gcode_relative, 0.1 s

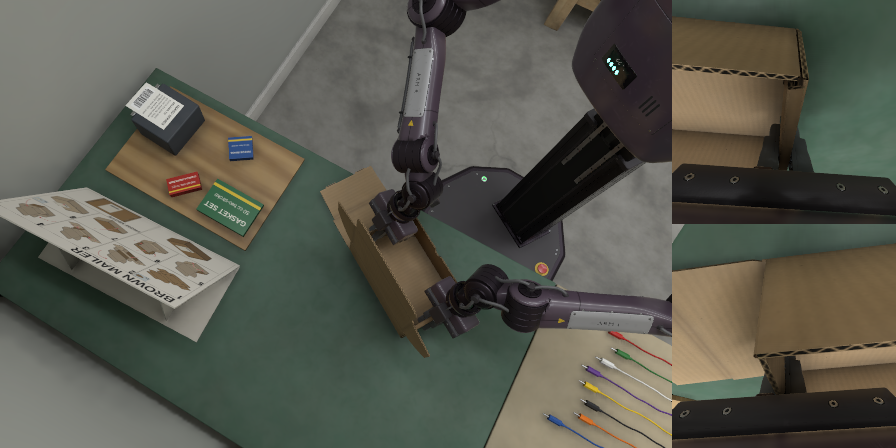R 516 -62 818, 47 1 -88, -1 100 0, 2. L 506 167 841, 43 1 -90, -3 100 0, 9. Base. Camera 776 180 1974, -16 -25 -95, -89 46 3

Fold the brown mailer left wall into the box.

T1 G91 G1 X0.0 Y0.0 Z0.0 A0.0 B0.0 C0.0 S0.0
T2 G91 G1 X0.0 Y0.0 Z-1.5 A0.0 B0.0 C0.0 S4.8
